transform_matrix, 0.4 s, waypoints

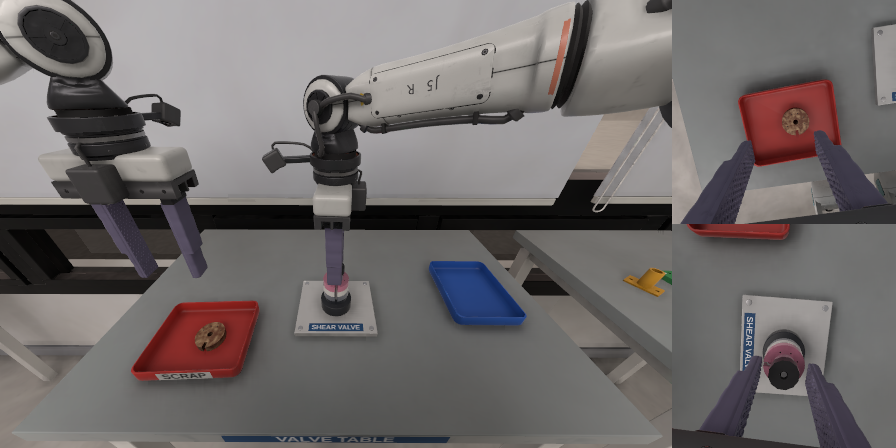R 470 4 110, 0 0 -100, 100 -6 0, 48. L 409 243 163, 0 0 -100, 0 -100 0, 65. Base. Camera 160 1 384, 86 1 -51, 1 -100 0
right matrix: 0.064 0.998 0.000 0.470 0.998 -0.064 -0.001 0.004 -0.001 0.000 -1.000 0.110; gripper: 0.048
left matrix: 1.000 0.001 0.002 0.409 0.001 -1.000 0.003 0.243 0.002 -0.003 -1.000 0.163; gripper: 0.065
base: 0.000 0.000 0.000

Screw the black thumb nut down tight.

right matrix: -0.010 1.000 0.001 0.469 1.000 0.010 -0.001 0.000 -0.001 0.001 -1.000 0.142
left matrix: 1.000 0.001 0.002 0.409 0.001 -1.000 0.002 0.243 0.002 -0.002 -1.000 0.162
